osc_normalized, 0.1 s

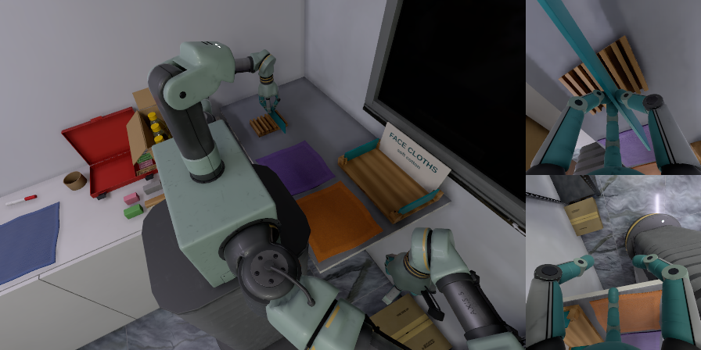R 349 -290 108, 0 0 -100, -71 71 1, 63, tips 0 -40 147, 34 20 147, -34 20 147. L 419 595 90, 0 0 -100, 100 -2 0, 2, tips 0 11 146, 5 -5 145, -6 -5 143. Base. Camera 20 -358 851, 19 61 -77, 90 -43 -12

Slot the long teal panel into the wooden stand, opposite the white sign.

[0.000, 0.000, 0.000, 0.000, 0.000, 0.000, 0.10, 0.000, 0.000, 0.000, 0.000, 0.000, 0.000, 0.000, 0.000, 0.000, 0.028, -0.126, 0.030, 0.000, 0.000, 0.000, 0.85, 0.000, 0.000, 0.000, 0.000, 0.000, 0.000, 0.000, 0.000, 0.000, 0.000, 0.000, 0.000]
